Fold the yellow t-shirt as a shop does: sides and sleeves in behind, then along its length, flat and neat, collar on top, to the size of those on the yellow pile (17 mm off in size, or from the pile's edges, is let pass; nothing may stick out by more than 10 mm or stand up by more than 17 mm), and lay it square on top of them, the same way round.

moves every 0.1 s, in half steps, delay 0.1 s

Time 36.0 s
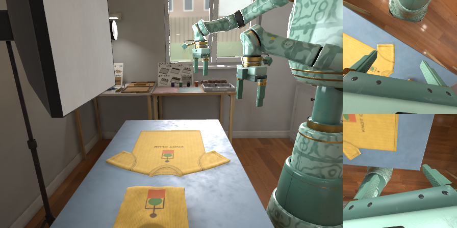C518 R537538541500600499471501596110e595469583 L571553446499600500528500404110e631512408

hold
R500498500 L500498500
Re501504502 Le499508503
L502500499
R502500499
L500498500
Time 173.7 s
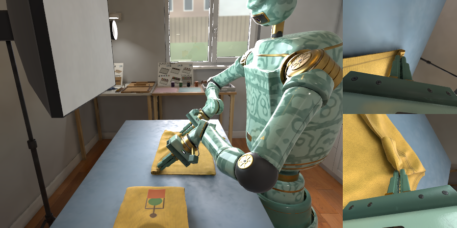C518 R510611510426567501443435551004e564559579 L488611432423564502436423501003e549572361

R500500500
L500500500
hold
hold
hold
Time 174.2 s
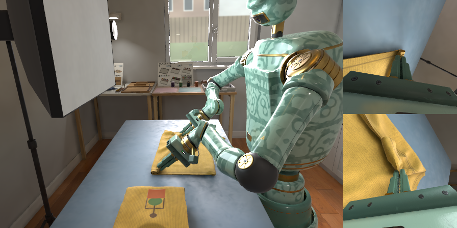C518 R510611510426567502443435551004e563559579 L488611432424564502436424501003e549572361

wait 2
R498480500505496497500 L500494500499500496500
R494460501512490492500 L498488500498500491500
R488452500514486490500 L496486499498500489500
R482454501514486490500 L496486501500500488500
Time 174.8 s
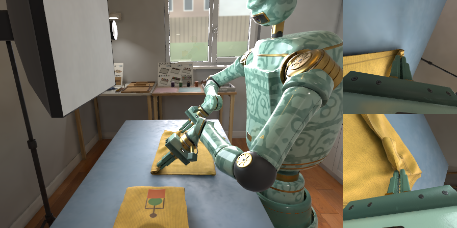C518 R509605510429570502437435543004e561555580 L488609432427568501432427502003e548571362

R473456501514486492500 L494486501500500488500
R467460502514486490500 L492486500500500488500
R463462501514486490500 L488488500500500490500
R459464502514484490500 L486488499500500488500
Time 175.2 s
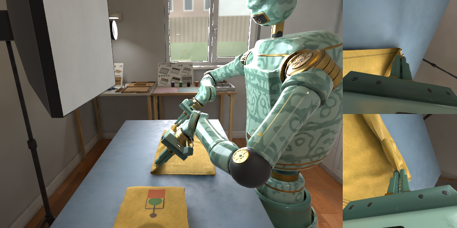C518 R502596510433575502429436529004e556548579 L486607432433574501426433502003e545569363

R453468501514484492500 L486490499500500488500
R449474500514484492500 L485492501500500488500
R445480502512484492500e472470488 L485494501500500488500
R442482503512484490500 L484494501500500488500
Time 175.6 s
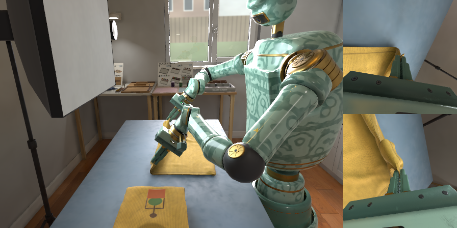C518 R491590511438579501422438514004e550542578 L482605432440580501420440502003e542567364

R443488501512484490500 L482496501500500490500
R441492501512484492500 L482498501500500490500
R438498503512482492500 L484498501500500488500
R440502503512482492500 L484500501500500488500
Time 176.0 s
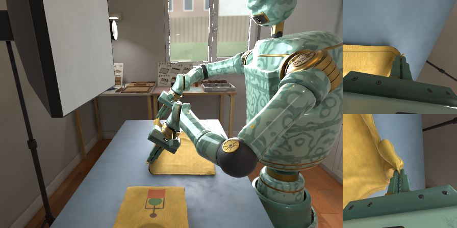C518 R480589511443582501418443500004e546539575 L479605432446584501416446502003e539565366

R442508503512482492500 L482502499500500488500
R443514501512482492500 L484504501500500488500
R445520502510482492500 L485506501500500488500
R449522502510482492500 L485506501500500490500
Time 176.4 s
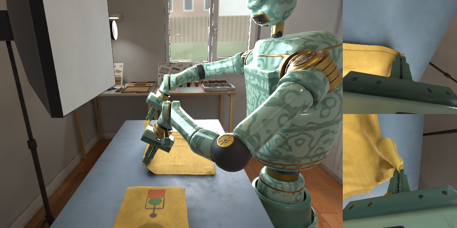C518 R465592511449586501415450483004e539539567 L474606432455589501411455502003e536563370

R455526504510482492500 L486508499500500490500
R457532502510482492500 L488510500500500488500
R461536501510482492500 L490510500500500488500
R467540500510482492500 L492510500500500488500
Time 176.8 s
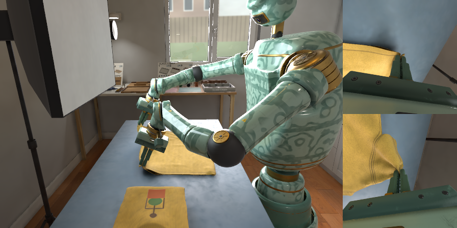C518 R456598512455589501415458468004e534541560 L471609432463593501407463502003e533562373

R475542501509482494500 L492510500500500490500
R481544503509480494500 L494512499500500490500
R487544502510480492500 L498514502500500488500
R494540501508482491500 L498512500500500488500
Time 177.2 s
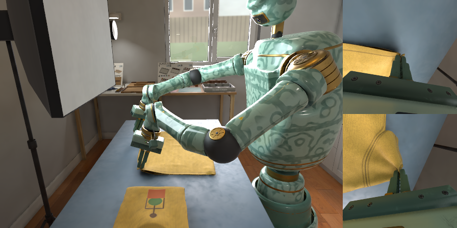C518 R451608512461592501418466454004e531544552 L470612433471596501404471502003e532561376

R498526500 L500506500
hold
L502498500
hold
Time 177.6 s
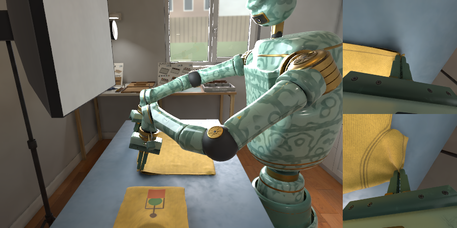C518 R451611512463593501420468450004e531546550 L470612433474597501404474502003e531561377

hold
hold
R506494501498506510500 L502498500499500504500
R512492500494514521500 L502498498499500508500
R518492501489518524500 L502498498500500510500
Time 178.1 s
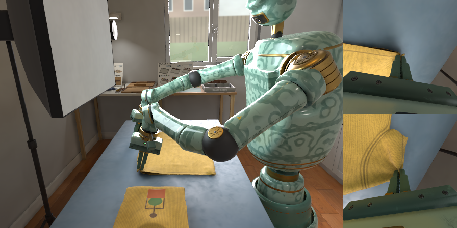C518 R452611512456590501420461454004e533546554 L470612432471596500404471502003e532562377

R518492501489518524500 L502496500500500510500
R516490501489518526500 L500498500500500510500
R518490501489518524500 L500498498500500510500
R522492502486518520500 L502496498500500512500
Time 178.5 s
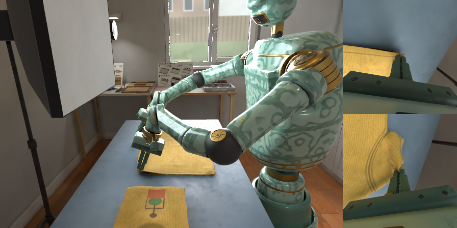C518 R455609513440580501424444469004e539549562 L470612432464593501407464502003e533563374

R526496501483520513500 L504494501500500512500
R530498502482520511500 L504494501500500512500
R530496502482520511500e523508521 L504496499500500512500
R530496502482520509500 L504496499500500512500
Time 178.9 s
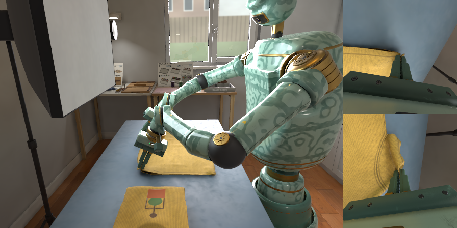C518 R460608513434575501426435485004e543552565 L470611432457590500410457502003e535564373

R530496502482520509500 L504494501502500513500
R530498502484520509500 L504494501502500513500
R530498502484520509500 L504494499500500512500
R530498502484516507500 L504494499500500510500
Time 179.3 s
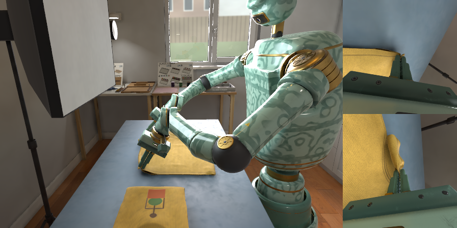C518 R467608513429571501429429505004e548555569 L471610432449586501414449502003e537565370

R531498500487512504500 L504496499500500508500
R531498500489510502500 L506496501499500508500
R531498500491510502500 L508498500499500508500
R531498500491510502500 L508498500500500508500
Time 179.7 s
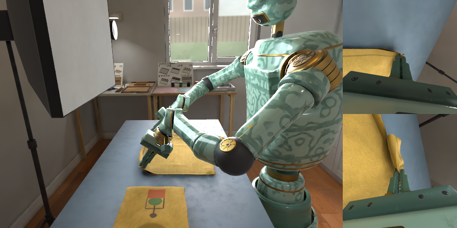C518 R474607513427569502433428519004e553558572 L472609432443582501418443502003e539566369

R531498498489508502500 L506496499500500508500
R531498498489508502500 L506496499500500508500
R531498500489510502500 L506496499500500508500
R531500500489510502500 L506496499500500508500
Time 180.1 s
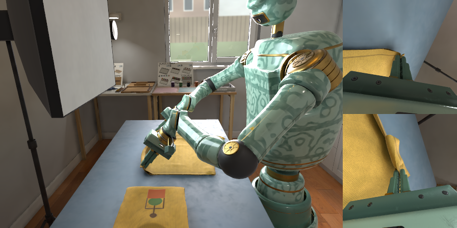C518 R481607513426568501436429529004e557559574 L474609432438579501421438502003e540568367

R527498499491508502500 L506496499499500506500
R518498499496506501500 L504498501499500504500
hold
hold
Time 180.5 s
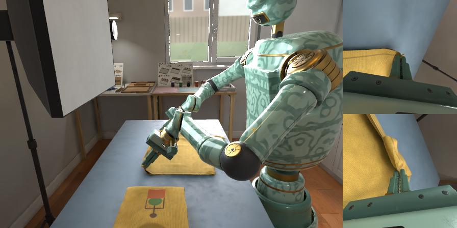C518 R484607513426567502438430535004e560561575 L474608432436577501423436502003e541568367

hold
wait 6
R512500500496502499500 L506498499499500504500
R523500498494504501500 L515498499501500506500
R527500497494506501500 L519500497500500508500
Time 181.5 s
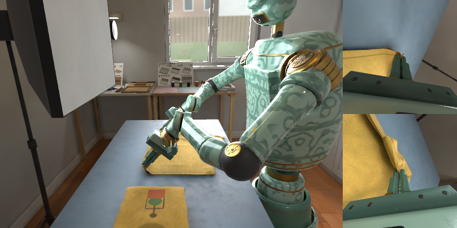C518 R486607513426567502438431537004e561561576 L475608432435576501424435502003e542569366

R527500495494506501500 L518502499500500508500
R527502497494504501500e509500506 L516502499501500506500
R527502499494504501500 L516500499501500506500
R527500499496506499500 L517500497499500508500
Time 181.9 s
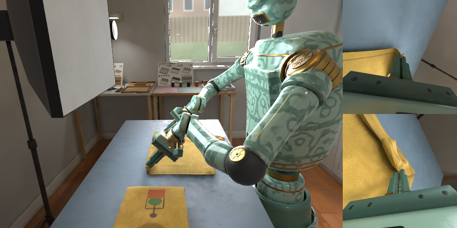C518 R491608512425567501440432542004e563562577 L479609432431572502428431501003e545570364

R527500497496506499500 L516500499499500508500
R525502495496504501500 L515502499501500506500
R525504499496504501500 L514504501
R525502499496502499500 L512504500500500502500
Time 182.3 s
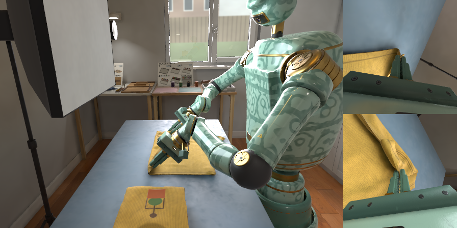C518 R496608512426567502441433546004e565563577 L482609432428569502431428502003e547572363

R523502496496502499500 L513502498500500502500
R523504496496504499500 L515504499499500504500
R525502497 L514504501
R525502499496502501500 L512504500500500502500
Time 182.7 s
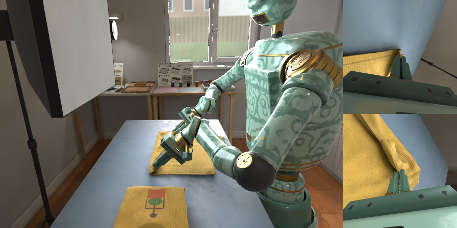C518 R502609511426567502442435549004e568564578 L485610432426568502432426502003e549573362

R522502500496504501500 L512502500500500502500
R515502499 L508502500
hold
hold
